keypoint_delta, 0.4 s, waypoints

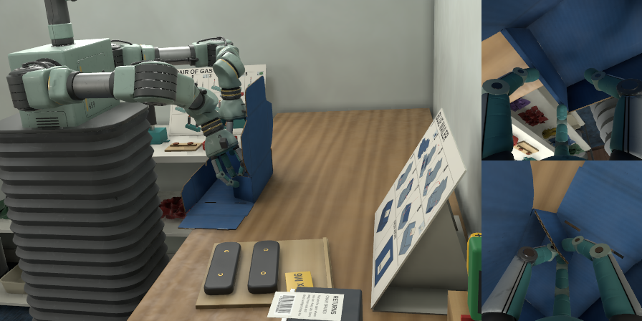R -56 532 1474, 34 91 -22, -89 39 25, 0, tips 0 -5 146, 10 2 144, -5 3 146. L -59 486 1669, 0 100 0, -24 0 -97, 73, tips 0 45 146, 38 -22 146, -38 -22 146. Base. Camera 583, -3 30 95, 100 9 0

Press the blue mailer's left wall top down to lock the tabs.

R499504500530486492467513510t500526481i468486475m532480468 L499516500499500496501500505t500500500i501500500m500500500 B500500500
